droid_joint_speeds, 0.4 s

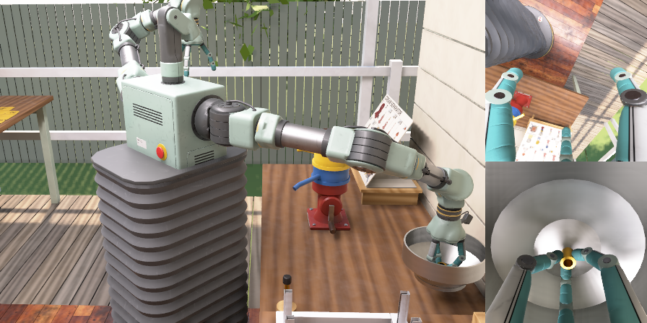R joints 90 74 -123 59 -92 73 -90, 398 -670 102, 0 0 -100, -64 -77 0, 16, tips 0 -14 146, 16 10 146, -14 8 146. L joints 137 62 -96 112 -115 149 94, 340 326 511, 0 1 -100, -13 99 0, 142, tips 0 82 147, 70 -40 147, -71 -41 147. Torso joints 375. Base. Camera -776 -1172 861, 63 69 -36, 74 -68 -1

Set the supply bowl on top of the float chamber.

[0.72, 0.15, 0.05, 0.47, -0.68, 0.84, 0.09, 0.99, 0.000, 0.000, 0.000, 0.000, 0.000, 0.000, 0.003, -0.001, -0.001, 0.00, 0.00, 0.00, 0.00, 0.00, 0.00, 0.00, 0.00, 0.000, 0.000, 0.000, 0.000, 0.000, 0.000, 0.000, 0.000, 0.000, 0.000, 0.000, 0.000, 0.000]
